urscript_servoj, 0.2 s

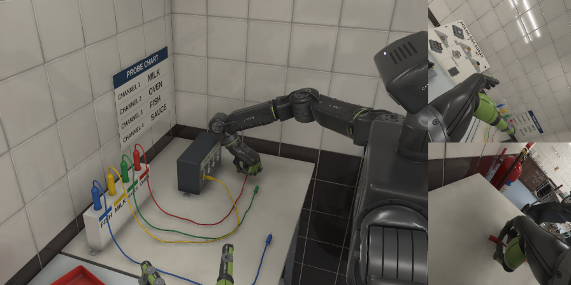R joints 83 44 -107 55 -76 106 7, 451 -414 12, 0 2 -100, -100 -5 0, 0, tips 17 36 106, 19 56 108, 7 44 64, -10 42 57, -22 41 52. L joints -9 33 69 137 96 -68 83, 326 366 378, 56 -82 13, -83 -55 11, 96, tips 15 12 123, 21 -106 124, 4 -106 125, -13 -107 122, -28 -104 102. Torso joints 435. Base. Camera 147 741 797, 31 -82 -48, -94 -35 1
servoj([1.4481, 0.7685, -1.8626, 0.9599, -1.3280, 1.8488, 0.1228]) # right
rq_move(255) # right
set_thumb([0.017, 0.036, 0.106]) # right
set_index([0.019, 0.056, 0.108]) # right
set_middle([0.007, 0.044, 0.064]) # right
set_ring([-0.010, 0.042, 0.057]) # right
set_little([-0.022, 0.041, 0.052]) # right
servoj([-0.1604, 0.5723, 1.1963, 2.3933, 1.6687, -1.1911, 1.4564]) # left
rq_move(0) # left
set_thumb([0.015, 0.012, 0.123]) # left
set_index([0.021, -0.106, 0.124]) # left
set_middle([0.004, -0.106, 0.125]) # left
set_ring([-0.013, -0.107, 0.122]) # left
set_little([-0.028, -0.104, 0.102]) # left
set_torso([0.435])
set_base([0.000, 0.000, 0.0000])

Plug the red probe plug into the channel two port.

servoj([1.4897, 0.8060, -1.8565, 1.0549, -1.3542, 1.8518, 0.0794]) # right
set_thumb([0.021, 0.054, 0.095]) # right
set_index([0.023, 0.038, 0.095]) # right
set_middle([0.007, 0.044, 0.065]) # right
set_ring([-0.011, 0.042, 0.056]) # right
set_little([-0.021, 0.041, 0.052]) # right
